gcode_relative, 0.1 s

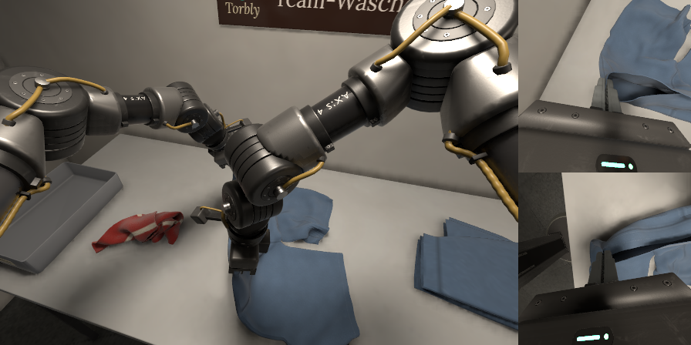R 390 40 217, 2 14 -99, 100 0 2, 2. L 729 60 216, 36 -36 -86, -93 -11 -35, 2. Base. Head 0 42. Camera 134 0 706, 74 0 -67, 0 -100 0

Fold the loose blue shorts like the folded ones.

T1 G91 G1 X0.7 Y-6.1 Z-0.3 A0.1 B0.0 C-1.1 S0.0
T2 G91 G1 X0.6 Y-11.9 Z-0.2 A0.0 B0.1 C-1.0 S1.3
M100 (base) 0.0 0.0 0.9
